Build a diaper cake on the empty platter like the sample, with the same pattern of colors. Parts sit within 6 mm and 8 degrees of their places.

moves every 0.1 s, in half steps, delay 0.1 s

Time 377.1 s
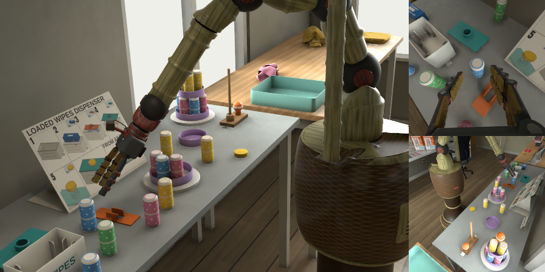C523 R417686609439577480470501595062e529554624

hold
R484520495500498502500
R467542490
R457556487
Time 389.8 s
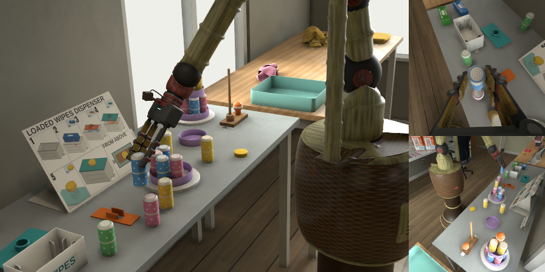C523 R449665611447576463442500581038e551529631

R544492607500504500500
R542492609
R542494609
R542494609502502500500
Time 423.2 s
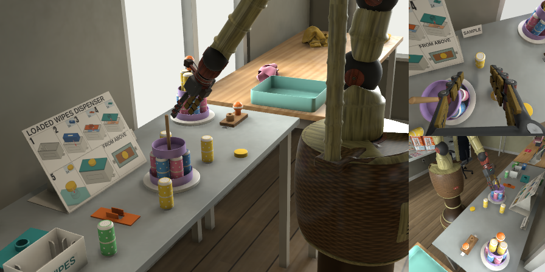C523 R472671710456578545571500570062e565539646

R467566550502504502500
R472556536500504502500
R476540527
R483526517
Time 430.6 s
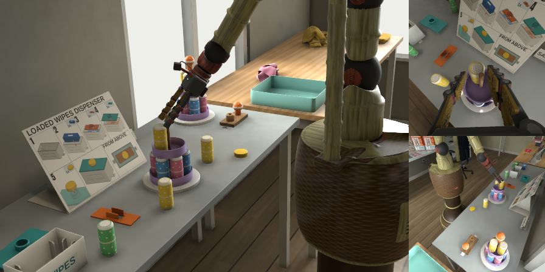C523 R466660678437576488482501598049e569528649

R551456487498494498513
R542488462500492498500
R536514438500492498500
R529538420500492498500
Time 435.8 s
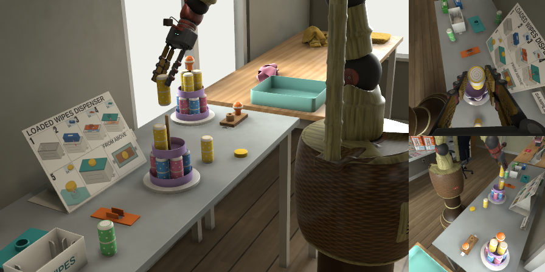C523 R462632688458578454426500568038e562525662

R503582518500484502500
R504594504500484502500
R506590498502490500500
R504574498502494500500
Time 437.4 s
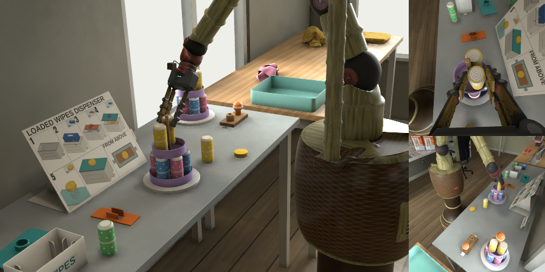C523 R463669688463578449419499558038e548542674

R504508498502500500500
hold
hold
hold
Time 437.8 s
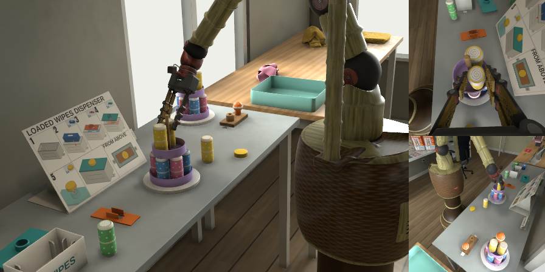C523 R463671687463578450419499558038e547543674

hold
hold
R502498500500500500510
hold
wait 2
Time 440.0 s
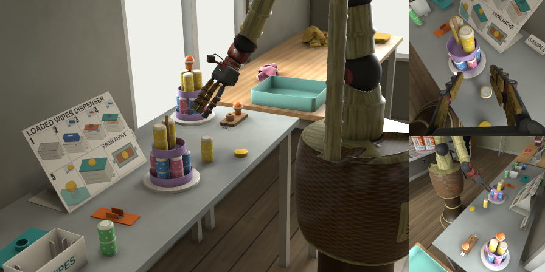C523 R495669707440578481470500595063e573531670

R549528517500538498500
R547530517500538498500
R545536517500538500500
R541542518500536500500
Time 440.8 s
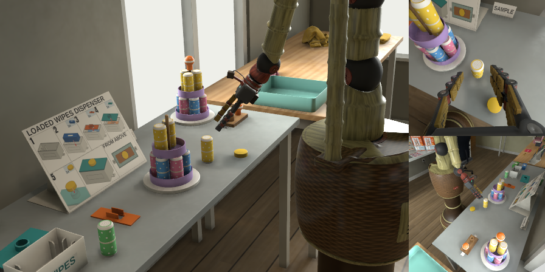C523 R508684713438578506509500600063e578537669

R500498500
hold
hold
hold
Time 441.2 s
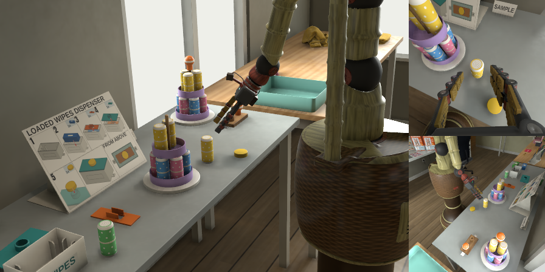C523 R507685713438578506509500600063e577538669

R484520501
R468542502
R458558502
R458554502500500500474
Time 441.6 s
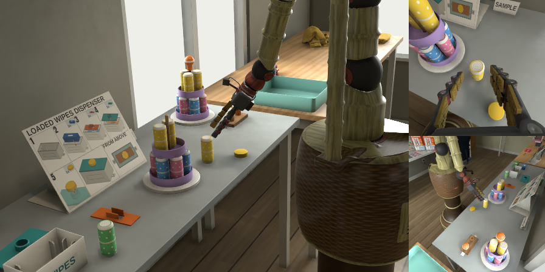C523 R503691714438578506509500600063e574542671

R466544500
R476528499
R490514499500502502500
hold
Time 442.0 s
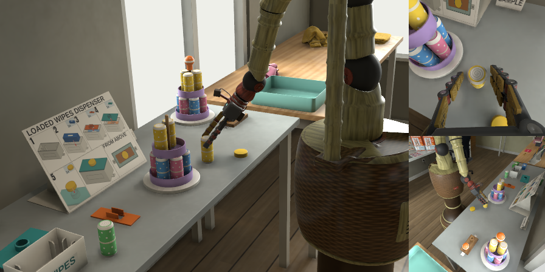C523 R495700714438579505509500600062e567551675

hold
hold
hold
hold
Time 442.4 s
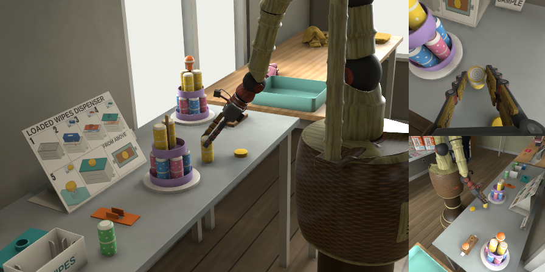C523 R495700714438578506510500600041e567551675

hold
hold
hold
R502472498500500500496
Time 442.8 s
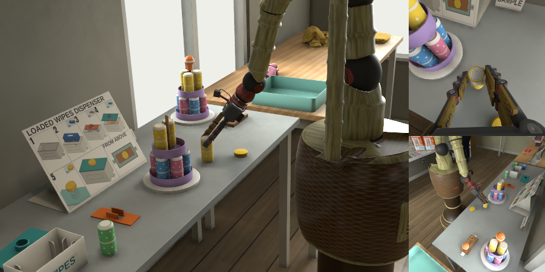C523 R495700714438578506510500600039e567551675

R500442496
R498410494
R497396486500502500500
R489388479500510500500
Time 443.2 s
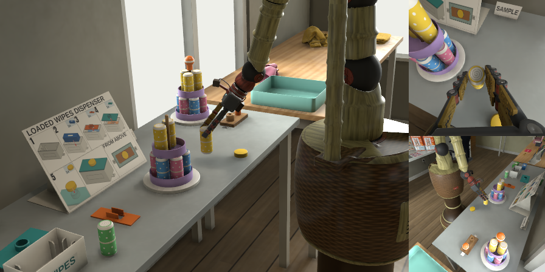C523 R495687713438578506510500599039e569543671

R484390471500516500500
R478394461500520500500
R475398452500522500500
R469404444498522500500
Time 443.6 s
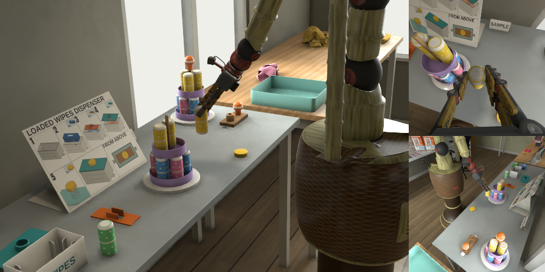C523 R490663705440578516525499597038e578524651

R465410440498522502500
R462418434500520502500
R462424430500520500500
R462426428500520500500
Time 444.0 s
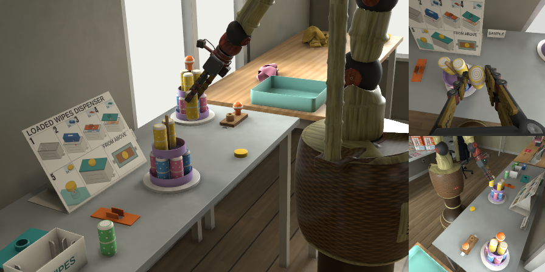C523 R482645691443578525540499592038e584515638

R462432430498520500500
R466446436498518502500
R469464442500516502500
R478496457500514502500
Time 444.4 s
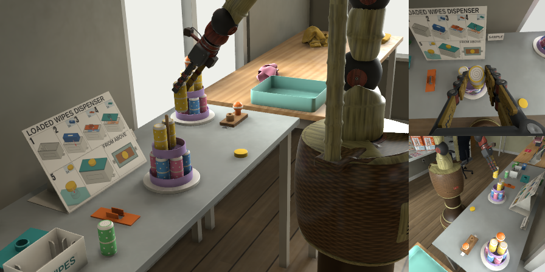C523 R474634677447578533552500585038e585510632

R488528469500512500500
R495564486500514500500
R500584496500516500500
R504588500500512502500
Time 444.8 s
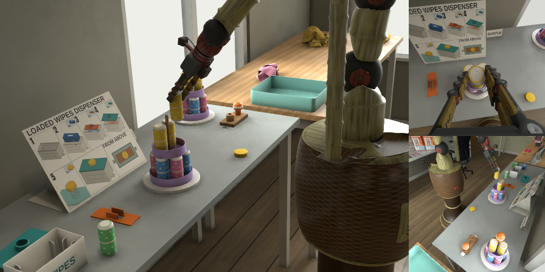C523 R472644673451578538560499580038e581514631

R504574500500506502500
R506554500
R506536500
R504520500
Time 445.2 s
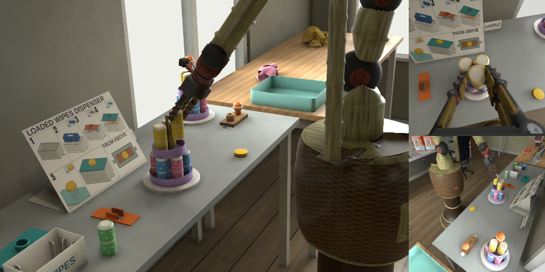C523 R472659673452578540564500577038e574527632

R504504500500502500500
hold
hold
hold
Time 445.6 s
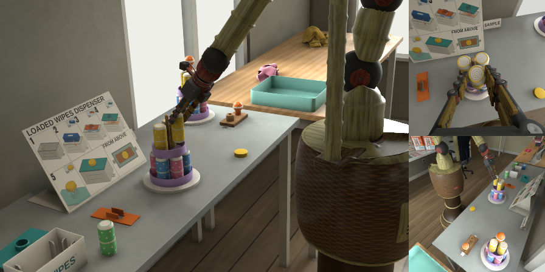C523 R472660673453578540564500577038e573527632

R502498500
R498506502498500502500
R490520505
R490530507498500502500
R494536504
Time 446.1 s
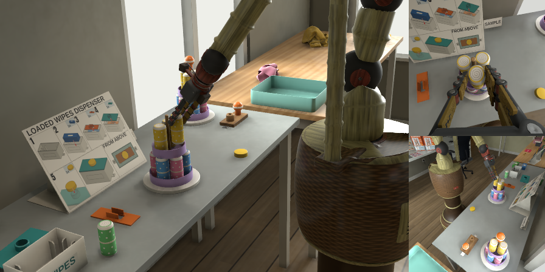C523 R470664674452578540564501576038e570531633

R500534500
R504526498
R504514498
hold
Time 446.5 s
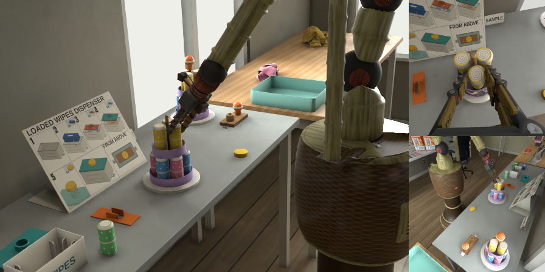C523 R470671674452578539564501576038e569536633

hold
R502500500498500500511
hold
hold
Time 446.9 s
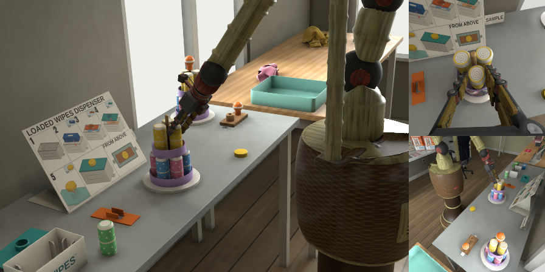C523 R470671674452578539565502576038e568536633

hold
hold
hold
R506490498
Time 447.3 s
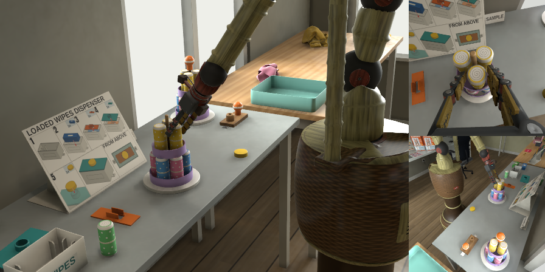C523 R469672674452579539564502576049e568536633

R521470489
R535450482
R550442493
R559446517
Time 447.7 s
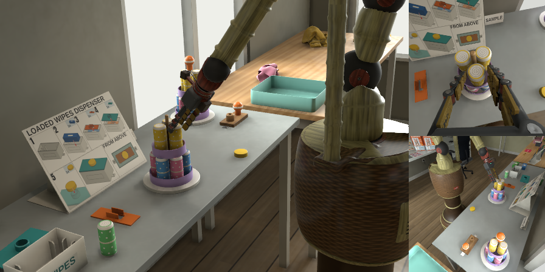C523 R474665672451578539564502577049e576530632

R561464554500506500500
R559484582500510500513
R554504599500514498500
R550514605502518498500
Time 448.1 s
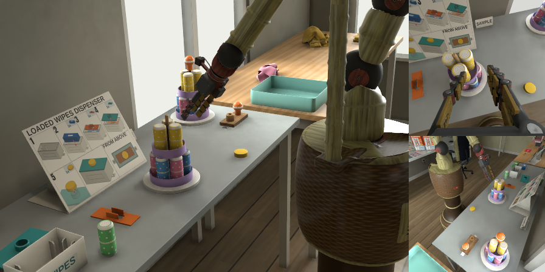C523 R486659684453578540568503574049e584527634

R546520607502520500500
R544520607502518500500
R544518607504518500500
R544518607504520500500
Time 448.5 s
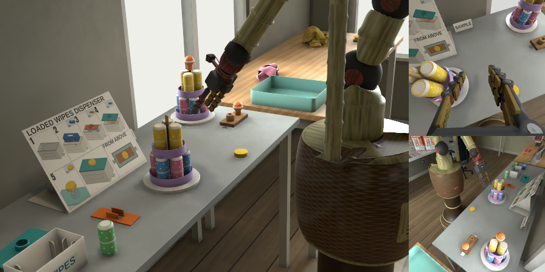C523 R495664707459578546576502565061e583532640

R544520607502520500500
R544520607502518500500
R544520607502518500500
R544520607504520500500
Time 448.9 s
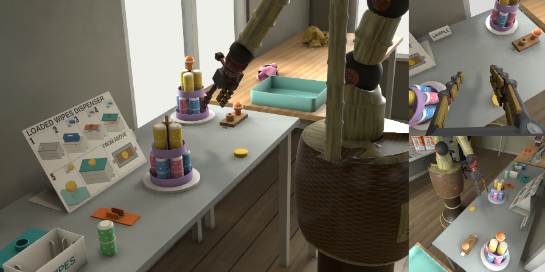C523 R503668727464578551583502556062e581536647

R544520607504520500500
R542520607502518500500
R542518607502518500500
R542520607504518500500
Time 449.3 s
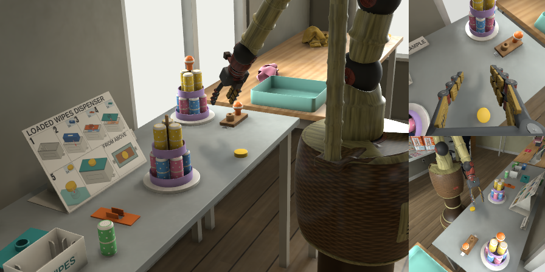C523 R513674752472578556590502543062e577543661

R544520607504520500500
R544518607504520500500
R542520607502518500500
R540522606502518500500
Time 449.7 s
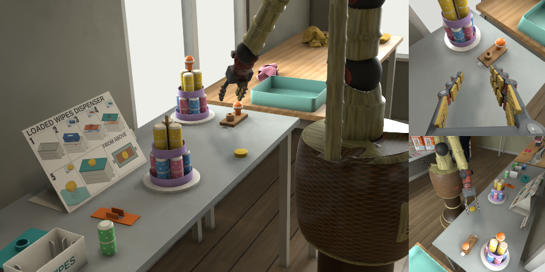C523 R520678772479577560595501532062e575548672

R538524604504518500500
R536526600504516498500
R529526588502512498500
R520526573502508500500
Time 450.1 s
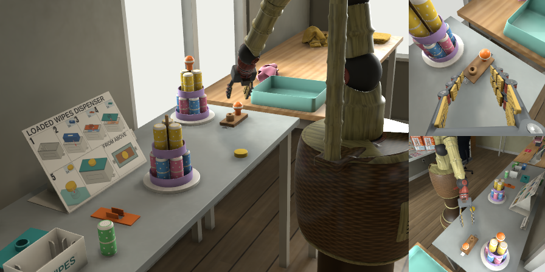C523 R529685797487577563598500519062e572556691

R511524551
R504520532
R499508514
hold
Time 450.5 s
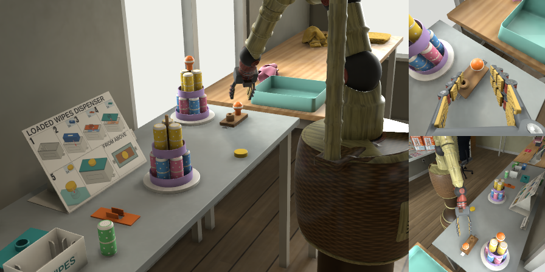C523 R532690807489577563599500517062e572561697

R500496498
hold
hold
hold
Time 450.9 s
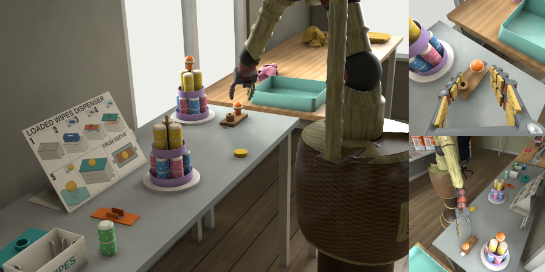C523 R532690808489576564599500517062e571562697

R498498496
hold
hold
hold
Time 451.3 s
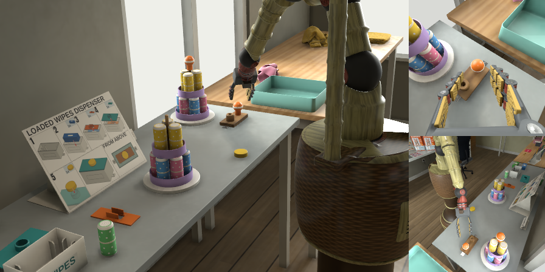C523 R531691808489576564599500517062e571562697

R497522518
R494548538500502500500
R491566550
R491560552502502500477
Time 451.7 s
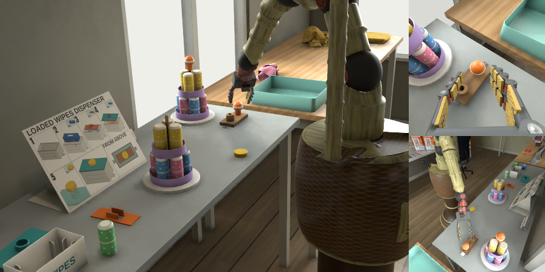C523 R530699814490577563599500516062e569571704

R494548542
R496532528
R499512514
hold
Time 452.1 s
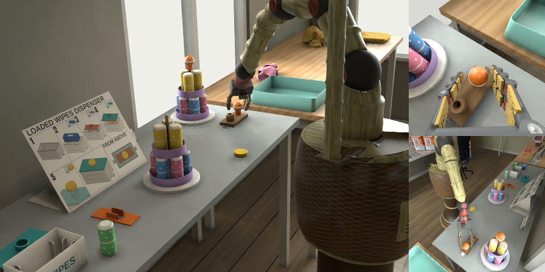C523 R528708821490576564599500516062e567579709

hold
hold
hold
hold
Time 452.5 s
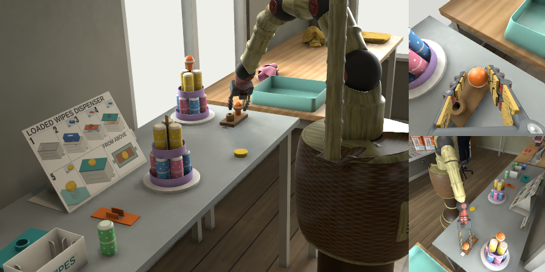C523 R529708822490576564599500516045e567580710

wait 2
R500498496500500500497
R500494494
R499472490
R495446480
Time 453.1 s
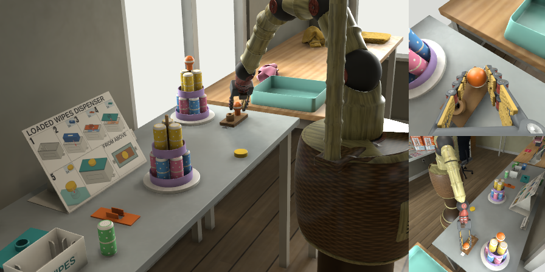C523 R529706821490576564599500515041e567578709

R486422457500498500500
R480418433500494500500
R473422414498486500500
R471432404494478498500
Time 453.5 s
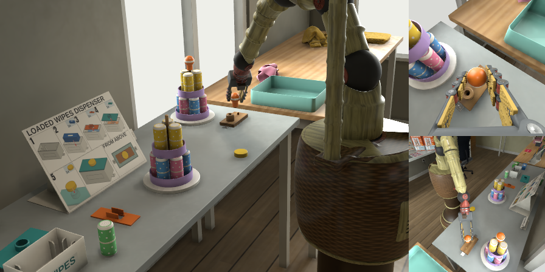C523 R525693812488576564598500519041e568567702

R470440400490470497500
R466446398490466497500
R468450398492466498500
R468450394492466498500
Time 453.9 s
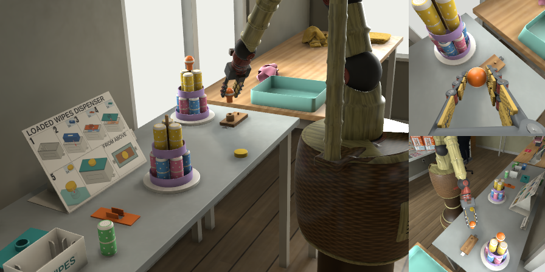C523 R518681791477579556592500539041e570550691

R466452392492464498500
R466456392492464496500
R466460390494464498500
R466462390496464498500
